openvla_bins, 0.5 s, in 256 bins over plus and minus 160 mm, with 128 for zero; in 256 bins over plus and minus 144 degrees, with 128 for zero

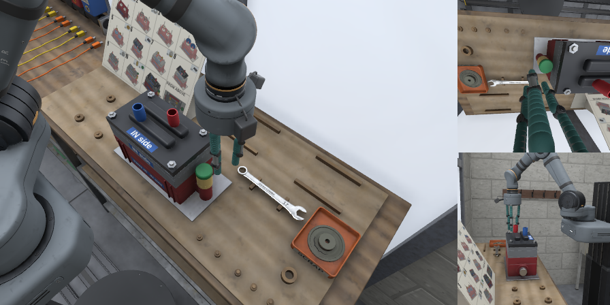R -11 16 634, -3 59 81, -100 2 -5, 36. Base. Camera 1560, 2 -59 -81

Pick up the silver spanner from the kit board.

198 158 179 128 111 104 84 128 128 128
